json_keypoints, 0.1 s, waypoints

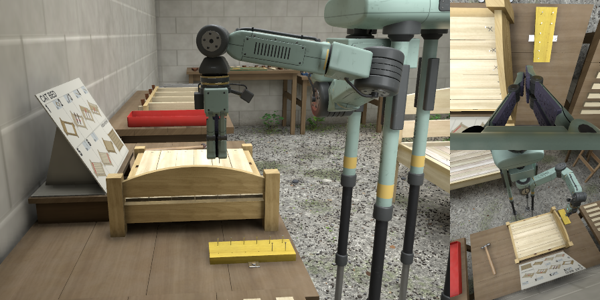R 592 305 226, -1 1 -100, 0 100 1, 2. Base. Camera 645 1261 489, -7 -96 -26, -100 8 -1
{"arm": {"points": [593.8, 304.1, 346.2, 592.4, 294.6, 226.1, 592.4, 316.2, 226.3]}, "base": [0.0, 0.0, 0.000]}

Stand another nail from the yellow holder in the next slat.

{"arm": {"points": [647.6, 242.0, 345.8, 646.0, 233.8, 225.7, 646.0, 253.8, 226.0]}}
